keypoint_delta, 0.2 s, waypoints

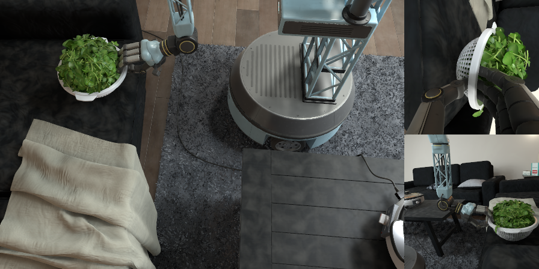R -297 1167 925, -88 46 -9, -46 -89 -4, 6, tips 0 -15 174, 30 19 178, 0 14 177, -30 19 179. Camera 1273, 0 88 47, 100 0 0

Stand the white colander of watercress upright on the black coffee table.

R502476501494491499500500499t500522489i500482493m500488495r500482493
